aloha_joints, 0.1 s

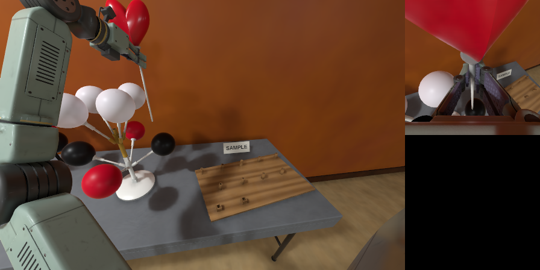R joints -30 105 35 69 91 84 -4, 844 -126 612, 60 -65 -46, -70 -71 8, 8. Torso joints 606. Base. Camera 234 -45 639, 74 -42 -52, -50 -87 0
[-0.527, 1.841, 0.615, 1.208, 1.595, 1.462, -0.076, 0.07, 0.606, 0.000, 0.000, 0.000]

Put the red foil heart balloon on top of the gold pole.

[-0.549, 1.862, 0.567, 1.061, 1.558, 1.487, 0.082, 0.00, 0.606, 0.000, 0.000, 0.000]
